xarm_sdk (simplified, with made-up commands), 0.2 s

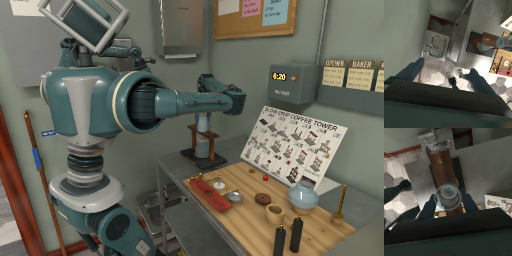R 537 -104 215, 9 18 -98, 91 -42 1, 55. L 511 226 348, 24 -19 -95, -40 -91 8, 110. Base. Camera -385 -722 566, 76 56 -33, 59 -81 -2
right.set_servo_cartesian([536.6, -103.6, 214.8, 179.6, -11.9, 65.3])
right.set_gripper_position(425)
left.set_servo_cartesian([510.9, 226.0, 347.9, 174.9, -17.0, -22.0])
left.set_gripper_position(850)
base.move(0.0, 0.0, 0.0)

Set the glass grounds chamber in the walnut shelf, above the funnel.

right.set_servo_cartesian([536.7, -103.4, 214.7, 179.6, -11.9, 65.3])
right.set_gripper_position(518)
base.move(0.1, 0.1, 0.0)
